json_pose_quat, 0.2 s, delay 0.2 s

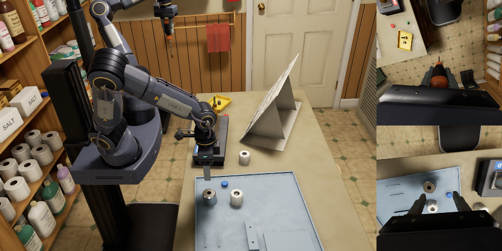R 408 -260 128, 0 0 -100, 0 100 0, 68. L 189 490 381, 0 -1 -100, -94 34 -1, 29. Base. Camera 489 -1052 867, -14 81 -57, 99 10 -10
{"right": {"position": [0.408, -0.260, 0.128], "rotation": [0.001, 0.002, -1.000, -0.001], "gripper": 0.068}, "left": {"position": [0.189, 0.490, 0.381], "rotation": [0.001, 0.576, -0.818, 0.004], "gripper": 0.029}, "base": [0.000, 0.000, 0.000]}

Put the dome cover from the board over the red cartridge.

{"right": {"position": [0.407, -0.297, 0.077], "rotation": [0.001, -0.028, -1.000, 0.000]}, "left": {"position": [0.189, 0.489, 0.382], "gripper": 0.000}}
